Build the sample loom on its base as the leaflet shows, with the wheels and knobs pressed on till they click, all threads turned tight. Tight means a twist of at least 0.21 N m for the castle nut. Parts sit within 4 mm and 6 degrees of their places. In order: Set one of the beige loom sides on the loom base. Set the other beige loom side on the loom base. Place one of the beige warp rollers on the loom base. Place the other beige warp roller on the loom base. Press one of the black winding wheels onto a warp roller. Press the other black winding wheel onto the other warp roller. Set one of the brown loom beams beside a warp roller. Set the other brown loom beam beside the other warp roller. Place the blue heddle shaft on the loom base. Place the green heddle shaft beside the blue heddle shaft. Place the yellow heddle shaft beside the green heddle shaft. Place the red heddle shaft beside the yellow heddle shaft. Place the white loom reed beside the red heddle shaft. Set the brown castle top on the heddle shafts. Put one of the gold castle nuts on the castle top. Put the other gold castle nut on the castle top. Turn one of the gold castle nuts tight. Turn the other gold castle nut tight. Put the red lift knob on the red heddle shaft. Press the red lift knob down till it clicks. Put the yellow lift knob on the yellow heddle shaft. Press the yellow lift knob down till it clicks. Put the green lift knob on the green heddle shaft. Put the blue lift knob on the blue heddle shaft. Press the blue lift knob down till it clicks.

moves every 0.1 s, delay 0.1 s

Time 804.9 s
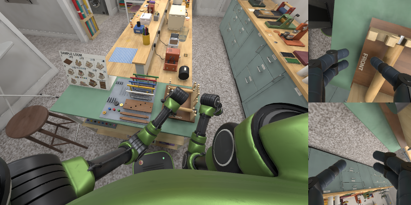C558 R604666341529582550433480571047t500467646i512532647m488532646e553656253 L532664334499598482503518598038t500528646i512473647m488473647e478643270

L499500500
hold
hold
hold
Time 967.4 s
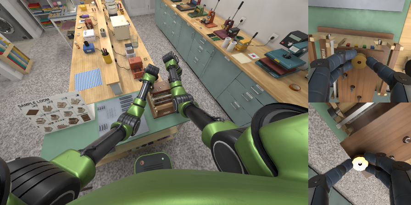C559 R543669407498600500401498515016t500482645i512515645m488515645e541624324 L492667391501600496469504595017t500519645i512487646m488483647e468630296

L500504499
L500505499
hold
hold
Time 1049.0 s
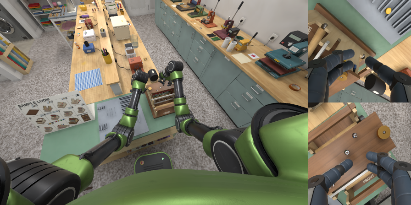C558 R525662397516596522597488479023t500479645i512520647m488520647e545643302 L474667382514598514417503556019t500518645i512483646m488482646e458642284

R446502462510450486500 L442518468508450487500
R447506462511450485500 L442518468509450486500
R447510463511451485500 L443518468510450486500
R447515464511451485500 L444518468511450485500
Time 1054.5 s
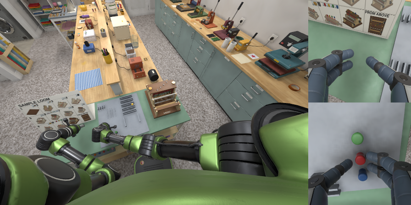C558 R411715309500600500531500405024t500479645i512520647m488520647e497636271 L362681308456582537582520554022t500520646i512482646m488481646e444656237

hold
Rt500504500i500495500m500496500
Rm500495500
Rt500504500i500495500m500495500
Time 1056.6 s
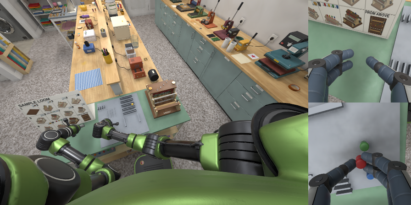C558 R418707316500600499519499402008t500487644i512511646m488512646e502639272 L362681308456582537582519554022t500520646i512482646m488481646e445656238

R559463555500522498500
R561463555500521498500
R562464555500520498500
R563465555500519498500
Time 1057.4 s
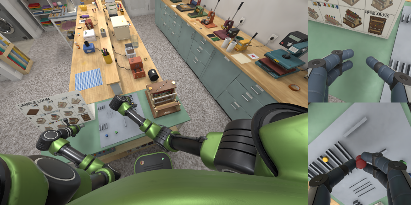C558 R454685349501600498478499403008t500487644i512511646m488512646e517645282 L362681308456582537582519554022t500520646i512482646m488481646e444656237

R566464551501517499500
R567463550501517499500
R568464549501516499500
R569464547501516500500
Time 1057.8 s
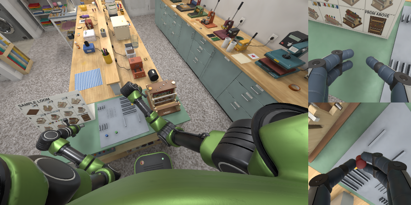C558 R471676363501600499462499407008t500487644i512511646m488512646e522644288 L362681308456582537582519554022t500520646i512482646m488481646e444656237

R569464547501516500500
R568464545501517500500
R565466542501516500500
R558471537501516500500
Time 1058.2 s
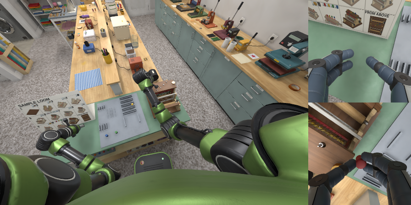C558 R494664379501600499445500416008t500487644i512511646m488512646e526642297 L362681308456582537582519554022t500520646i512482646m488481646e444656237

R544483527501513500500
R530496517501509500500
R516503508501505500500
hold
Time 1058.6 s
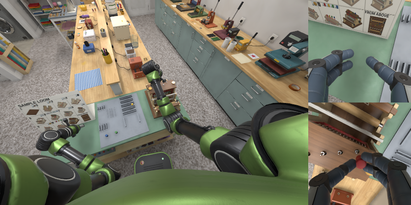C558 R506659388500600500435500424008t500487644i512511646m488512646e529639304 L362681308456582537582520554022t500520646i512482646m488481646e444656237

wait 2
R501500499
hold
Rt500518492i500484493m500483493
hold
R502504499499500501500
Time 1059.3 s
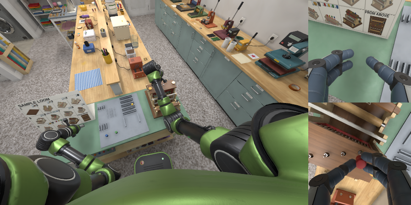C558 R508659388501600500434501425008t500487644i512511646m488512646e530639304 L362681308456582537582520554022t500520646i512482646m488481646e444656237

R503511499497500501500
R504517499496500501500
R503518499t500513495i500488495m500487494
R502515499t500512495
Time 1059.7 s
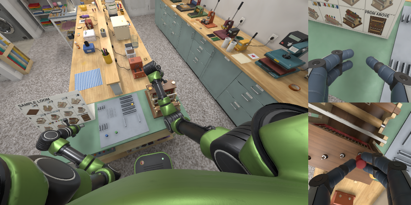C558 R508661388500600499434499425008t500487644i512511646m488512647e531639304 L362681308456582537582520554022t500520646i512482646m488481646e444656237

Rm500488495
Ri500489495
hold
hold
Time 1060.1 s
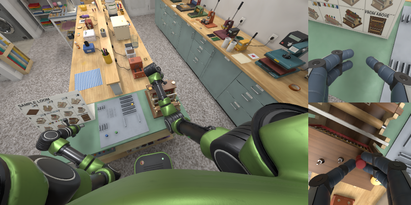C558 R508666388500600497434497425008t500486645i512511646m488512646e531640303 L362681308456582537582520554022t500520646i512482646m488481646e444656237

R501503499
R501507499
R501511499
R501513498t500514494i500488495m500487494
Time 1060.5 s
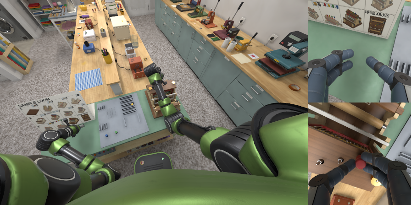C558 R508666388500600497434497425008t500486645i512511646m488512646e531640303 L362681308456582537582520554022t500520646i512482646m488481646e444656237

R501513498t500516494i500487495m500486494
R502513499t500518492i500485494m500484493
Rt500520491
hold
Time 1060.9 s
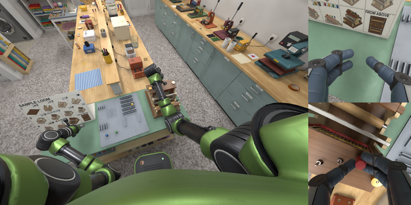C558 R508667390499600498434498425008t500486644i512511646m488512646e531640304 L362681308456582537582519554022t500520646i512482646m488481646e444656238

hold
R501509498
hold
hold
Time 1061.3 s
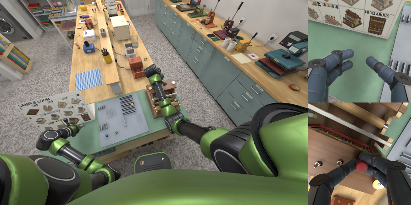C558 R508669389499600497434497425004t500489643i512508645m488511645e531640303 L362681308456582537582520554022t500520646i512482646m488481646e444656237

hold
hold
R501502498t500524486i500481490m500479490
R500500498t500525486i500480490m500478490
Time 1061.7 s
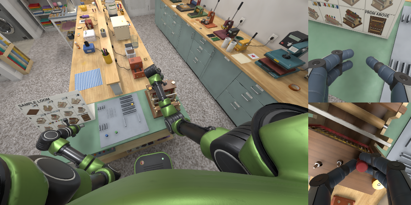C558 R508669389499600497434497425003t500489643i512508645m488511645e531640303 L362681308456582537582520554022t500520646i512482646m488481646e444656238

Rt500518491i500487493m500485493
Rt500503499i500501499m500498499 L501499499
R500499498500500500500t500492503i500511502m500507501
Rt500490503i500512502m500508501
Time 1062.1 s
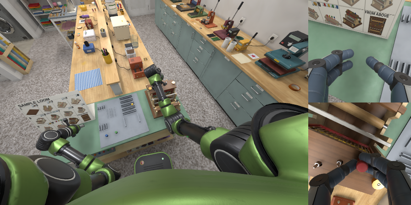C558 R508669388499600497433497425004t500489643i512508645m488512646e531640303 L362681308456582537582520554022t500520646i512482646m488481646e444656237

Rt500490502i500513502m500508501
Rt500495501i500508501
Rt500499500i500502500m500501500
R502498500t500501500i500499500
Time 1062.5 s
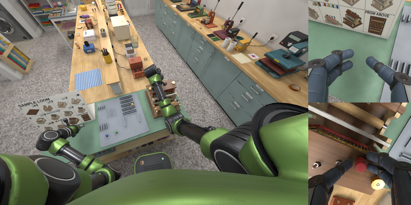C558 R508669388499600497433497425025t500479646i512521647m488520647e532640303 L362681308456582537582520554022t500520646i512482646m488481646e444656237

R502492499i500498500
R502484499
R501478499502500500500
R501477498504500500500
R501483498
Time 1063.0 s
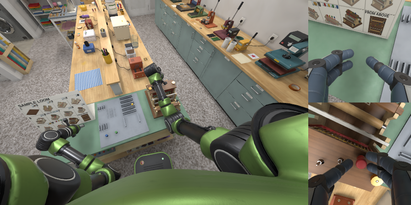C558 R508665388499600497433497425023t500480646i512519647m488520646e531640303 L362681308456582537582520554022t500520646i512482646m488481646e444656237

R501490498
hold
Rt500504500i500495500m500496500
Rt500505500m500495500
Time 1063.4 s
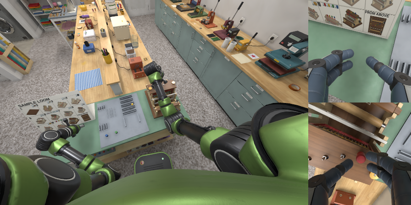C558 R508661388499600500433500425023t500480646i512519647m488520646e531640303 L362681308456582537582520554022t500520646i512482646m488481646e444656237

Rt500505500i500494500
Rt500505500i500494500m500495500
Rt500505500i500494500m500495500
Rt500505500i500494500m500495500
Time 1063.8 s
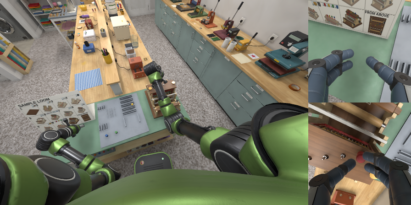C558 R508661388500600500434500425011t500485646i512513647m488515647e531640303 L362681308456582537582520554022t500520646i512482646m488481646e444656237

Rt500505500i500494500m500495500
Rt500505500i500494500m500495500
Rt500505500m500495500
Rt500502500i500499500m500498500
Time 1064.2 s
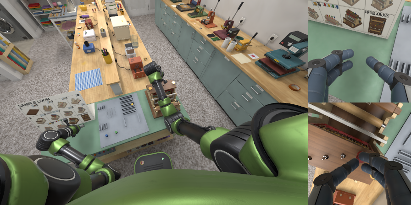C558 R508661388500600500434500425000t500491646i512506647m488509647e531640303 L362681308456582537582520554022t500520646i512482646m488481646e444656237

Rt500508496i500493496m500494497
Rt500517491i500486493m500487494
Rt500528482i500477487m500478488
Rt500521486i500482490m500483491
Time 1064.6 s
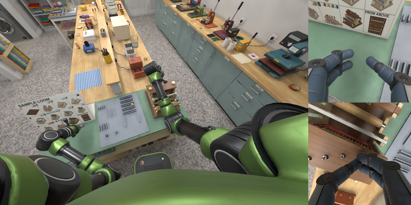C558 R508661388500600500434500425000t500497644i512503646m488504645e531640303 L362681308456582537582520554022t500520646i512482646m488481646e444656237

Rt500514492i500487494m500489495
Rt500505497i500494497m500495498
Rt500499500i500499499m500501500
R501503499t500496501i500502500m500503501
R501506499
R501509499
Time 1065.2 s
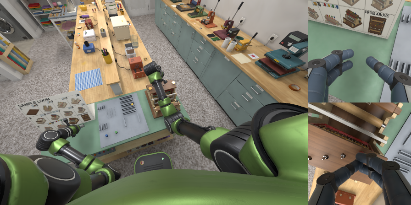C558 R508661388500600500434500425000t500497643i512502646m488504645e531640303 L362681308456582537582520554022t500520646i512482646m488481646e444656237

R501510499i500501500
R501511499
R501512498i500502501
R501513499t500509495i500493497m500493497
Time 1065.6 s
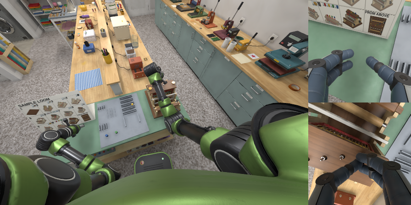C558 R508663389499600501434500425000t500496643i512502645m488504645e531640303 L362681308456582537582519554022t500520646i512482646m488481646e444656237

Rt500520487i500484491m500484492
Rt500526482i500479488m500480489
R503511500t500524484
hold
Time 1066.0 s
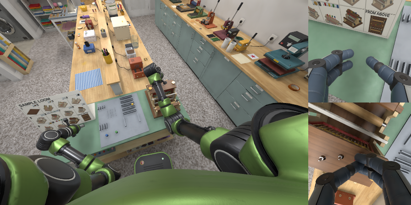C558 R508664389499600501434500425000t500500640i512500643m488501643e531640304 L362681309456582537582519554022t500520646i512482646m488481646e444656238

Rt500520487
hold
R504510498i500482490
R504512498499500499500
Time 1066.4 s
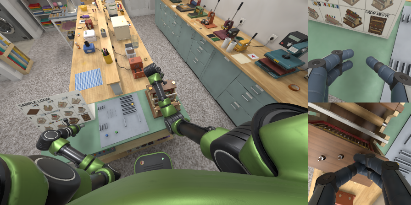C558 R508664389499600501434500425000t500503639i512498643m488500642e532640303 L362681308456582537582519554022t500520646i512482646m488481646e444656238

Rm500483492
R503512499
hold
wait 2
R504506499
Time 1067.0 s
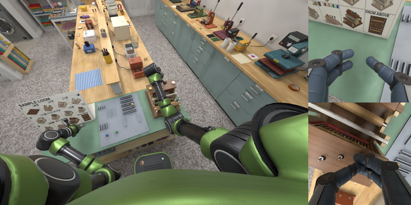C558 R508664390499600501434501425000t500503639i512498643m488500642e531640304 L362681309456582537582519554022t500520646i512482646m488481646e444656238

R504500498
R504495499
R503490499t500519487i500483490
R503490499t500511493i500492495m500492496
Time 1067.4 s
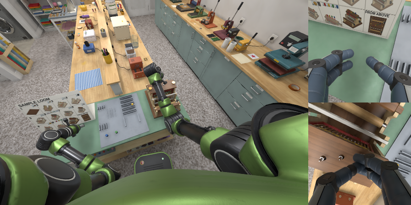C558 R508663389500600500434500425000t500502640i512497643m488499643e531640303 L362681308456582537582520554022t500520646i512482646m488481646e444656237

Rt500493502i500508501m500507501
Rt500479505i500520503m500518503
Rt500479505i500520503m500518503
Rm500515503
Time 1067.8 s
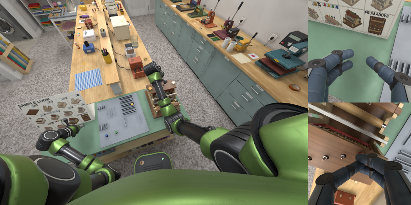C558 R508661388500600500434500425000t500500640i512502643m488504643e531640303 L362681308456582537582520554022t500520646i512482646m488481646e444656237

hold
Ri500503501
R501499499
hold
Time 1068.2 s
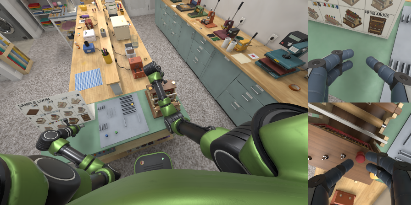C558 R508661388500600500434500425021t500480645i512519647m488519646e531640303 L362681308456582537582520554022t500520646i512482646m488481646e444656237

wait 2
R504494500502504501500t500498500i500501500m500502500 L509504507497508502500t500504500i500495500m500496500
R509490501504509502500 L518509516493516505500t500509500i500490500m500491500
R523490505508519504500 L530515528489527509500
R537495508512529506500 L538520537486536512500
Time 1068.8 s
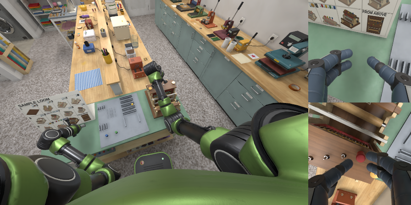C558 R509660388499600502431501427024t500479645i512520647m488520646e531640303 L363682309457582537585522549029t500524646i512477646m488478646e444656237

R554499513515536507500 L545523543484542514500i500498500
R566501515517540508500 L548525546483546516500
R574502517518542509500 L551525546483547516500
R578502517519543509500 L552525546484548517500
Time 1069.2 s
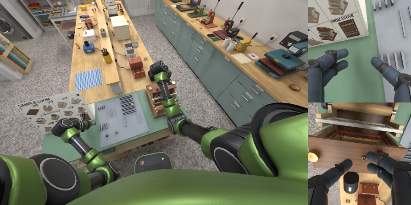C558 R522659392495599516411504454025t500478645i512520647m488520646e536642302 L375689322461583541592539508040t500529646i512472646m488472646e442656240

R580502517520543510500 L552524546486548517500
R580502517520542511500 L552524546487548517500
R577502516520540511500 L551523545487549516500
R573502514519538511500 L552522544487549516500
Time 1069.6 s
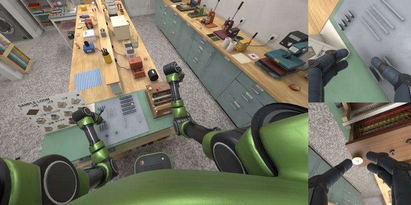C558 R545660398497593538400498497025t500478645i512520647m488520646e545644300 L391696336468583545574552457040t500529646i512472646m488472646e439655245

R562502512517532510500 L551519543488550516500
R550501509514526508500 L552517542488550515500
R532501505509517505500 L552513541487550514500
L552511540486549513500
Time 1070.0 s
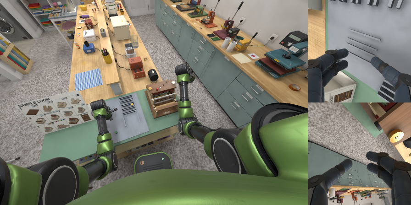C558 R565660403504584554406484531025t500478645i512520647m488520646e551645299 L406703350478585548532553422040t500529646i512472646m488472646e439654254

L552508539485549513500
R502499499 L552506538485549512500
L553503537484549512500
L553501536484550511500
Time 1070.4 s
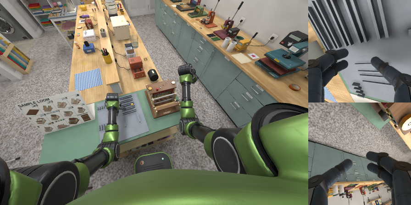C558 R569660404506582557410481538025t500478645i512520647m488520646e552645299 L420706361488589544487543411040t500529646i512472646m488472646e441651268

L552500534484550511500
L549500532485550511500
L543500528486548511500
L536500523487544510500
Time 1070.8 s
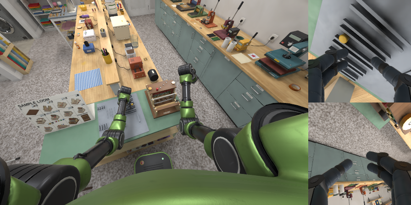C558 R570660404506582557410481538025t500478645i512520647m488520646e552645299 L438707373499595530433522429040t500529646i512472646m488472646e447644282

L526504516489535508500
L516508510492525506500
hold
L503505501
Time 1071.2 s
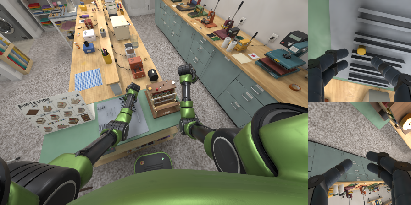C558 R569660404506582557410481538025t500478645i512520647m488520646e552645299 L447709379500598518409507460040t500529646i512472646m488472646e452638291

L500502499500503500500
hold
hold
hold
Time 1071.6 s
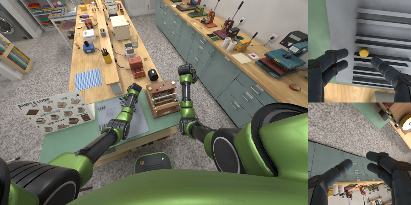C558 R570660404506582557410481538025t500478645i512520647m488520646e552645299 L448710380499599517406505466040t500529646i512472646m488472646e453637292

hold
hold
R499499498
R498499498 L498499498
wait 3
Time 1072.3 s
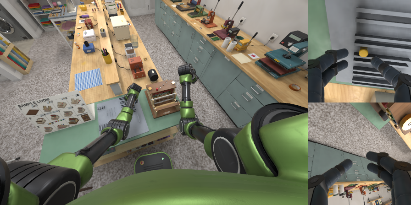C558 R569660404506582557410481538025t500478645i512520647m488520646e552645299 L448710380500599517406505466040t500529646i512472646m488472646e452637292

hold
L501506498
L502513498
L502518498499500500500
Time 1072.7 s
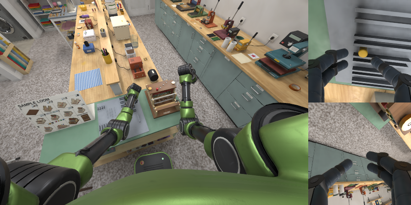C558 R569660404506582557410481538025t500478645i512520647m488520646e552645299 L448711379500599517406505466040t500529646i512472646m488472646e452637292

L501518498
L503513499
L505507500t500495500i500504500m500504500
L507502501
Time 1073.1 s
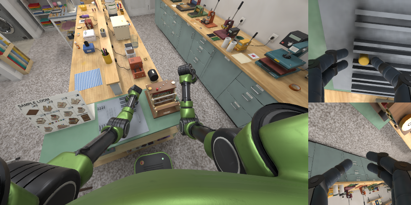C558 R569660404506582557410481538025t500478645i512520647m488520646e552645299 L449716379499599516406505466040t500529646i512472646m488472646e453636294

L508500502t500495500i500504500m500504500
L509499502t500496500i500504500m500504500
L509499503t500499499i500500501m500500501
Lt500493498i500504499m500504499
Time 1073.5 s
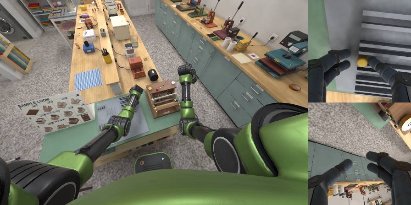C558 R569660404506582557410481538025t500478645i512520647m488520646e552645299 L451717380499599516406505466029t500523646i512477646m488477646e454634296

Lt500499500i500503500m500502500
L501499499t500494499i500505499m500505499
Lt500488496i500510497m500510497
Lt500502501i500500501m500500501
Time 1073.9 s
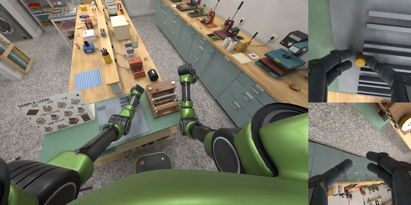C558 R569660403506582557410481538025t500478645i512520647m488520646e552645299 L452717381499599516406505466021t500518644i512481646m488480646e455633297

Li500497501
Lt500509503m500496502
Lt500506501i500496501m500496501
Lt500503500i500497500m500497500
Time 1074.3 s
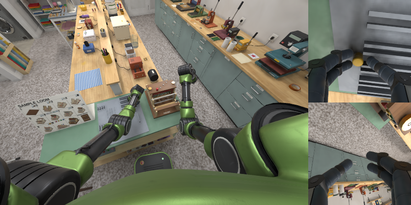C558 R569660404506582557410481538025t500478645i512520647m488520646e552645299 L453717381499599516406505466025t500522646i512480646m488480647e455633297

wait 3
L500500500501500500500
L500500501
hold
L500500500
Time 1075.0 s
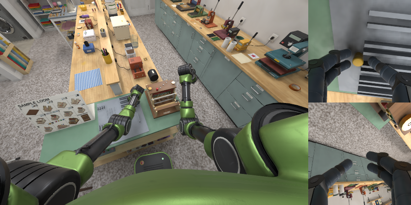C558 R569660404506582557410481538025t500478645i512520647m488520646e552645299 L453717381499599516406505466029t500524646i512477646m488477647e455633297

hold
hold
L499499498
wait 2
Lt500496500i500504500m500505500
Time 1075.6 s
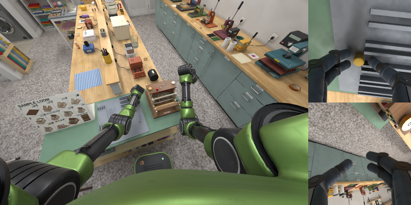C558 R569660404506582557410481538025t500478645i512520647m488520646e552645299 L453717381499599516406505466029t500524646i512477646m488477647e455632298

Lt500495500m500506500
Lt500495500i500504500m500506500
Lt500495500i500505500m500506500
Lt500495500m500506500
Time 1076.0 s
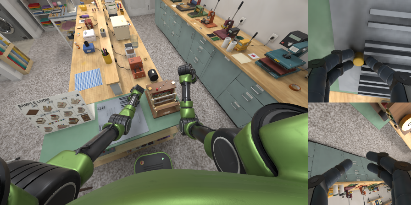C558 R569660404506582557410481538025t500478645i512520647m488520646e552645299 L453717381499599516406505466020t500519646i512481646m488483647e455632298

Lt500495500i500505500m500506500
Lt500495500i500505500m500506499
Lt500500499i500505500m500501499
Lt500495498i500502499m500505498
